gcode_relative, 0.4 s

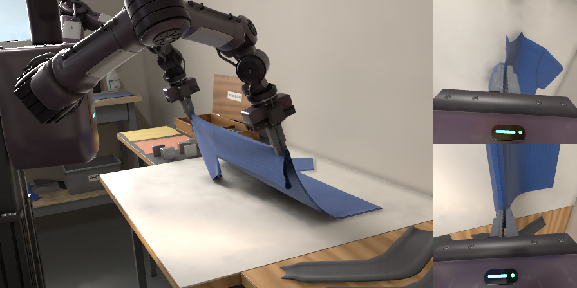R 563 -152 1021, 28 6 -96, 93 21 29, 3. L 428 458 1021, 27 7 -96, 94 21 28, 5. Base. Camera 238 -1248 1307, 15 96 -22, 98 -17 -8

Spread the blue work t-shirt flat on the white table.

T1 G91 G1 X-30.7 Y-7.1 Z-16.1 A-0.1 B0.9 C0.0 S0.1
T2 G91 G1 X-31.1 Y-6.7 Z-16.5 A-0.2 B0.6 C0.0 S6.6
